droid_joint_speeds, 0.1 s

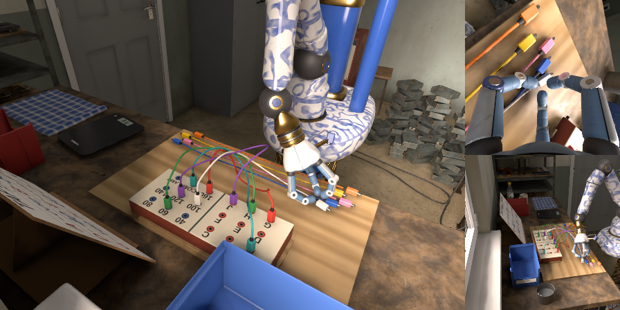R joints 14 27 21 134 67 29 -80, 405 179 32, 8 59 -80, 91 29 30, 17, tips 0 -17 133, 14 8 133, -15 8 132. Torso joints 576. Base. Camera 968 263 521, -71 -41 -58, -52 85 3

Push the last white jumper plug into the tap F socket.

[0.02, 0.10, 0.04, -0.01, 0.10, -0.08, -0.13, 0.87, 0.000, 0.000, 0.000, 0.000, 0.000, 0.000, 0.000, 0.000, 0.000, 0.000, 0.000, 0.000, 0.00]
